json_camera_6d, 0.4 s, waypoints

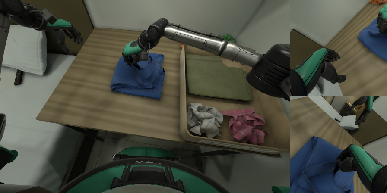R -59 -154 553, 0 41 91, -95 -27 13, 0, tips 13 51 119, 17 59 126, 3 55 126, -13 50 122, -28 52 109. L -312 -221 500, 0 50 87, -30 83 -48, 62, tips 15 -8 125, 21 -85 125, 4 -86 126, -12 -86 122, -27 -88 110. Base. Head 2 52. Camera 1254, -1 -49 -87
{"right": {"position": [-0.059, -0.154, 0.553], "rotation": [-0.302, 0.869, -0.391, -0.953, -0.273, 0.128], "gripper": 0.000, "thumb": [0.013, 0.051, 0.119], "index": [0.017, 0.059, 0.126], "middle": [0.003, 0.055, 0.126], "ring": [-0.013, 0.050, 0.122], "little": [-0.028, 0.052, 0.109]}, "left": {"position": [-0.312, -0.221, 0.500], "rotation": [0.954, 0.258, -0.151, -0.299, 0.827, -0.476], "gripper": 0.062, "thumb": [0.015, -0.008, 0.125], "index": [0.021, -0.085, 0.125], "middle": [0.004, -0.086, 0.126], "ring": [-0.012, -0.086, 0.122], "little": [-0.027, -0.088, 0.110]}, "base": [0.000, 0.000, 0.000], "head": [0.041, 0.904]}

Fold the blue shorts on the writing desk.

{"right": {"position": [-0.023, -0.172, 0.546], "rotation": [-0.284, 0.874, -0.395, -0.958, -0.279, 0.073], "gripper": 0.000, "thumb": [0.019, 0.073, 0.106], "index": [0.020, 0.037, 0.116], "middle": [0.004, 0.045, 0.120], "ring": [-0.013, 0.050, 0.122], "little": [-0.028, 0.052, 0.109]}, "left": {"position": [-0.312, -0.221, 0.500], "rotation": [0.954, 0.258, -0.151, -0.299, 0.827, -0.477], "gripper": 0.063, "thumb": [0.015, -0.009, 0.124], "index": [0.021, -0.085, 0.125], "middle": [0.004, -0.086, 0.126], "ring": [-0.012, -0.086, 0.122], "little": [-0.027, -0.088, 0.110]}, "base": [0.000, 0.000, 0.000], "head": [0.041, 0.904]}
